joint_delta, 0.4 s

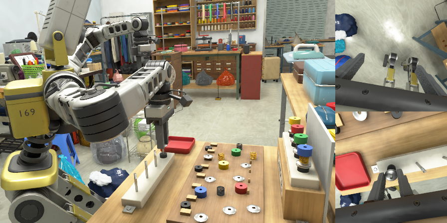R joints 122 84 -109 135 -78 97 -88, 290 -305 68, 0 0 -100, -65 -76 0, 26. L joints 135 44 -110 99 123 -97 52, 404 199 212, 0 0 -100, 0 -100 0, 110. Torso joints 283. Base. Camera 32 -1014 377, 35 89 -27, 92 -38 -6

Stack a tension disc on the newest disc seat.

R494502497502492494500475 B500500500
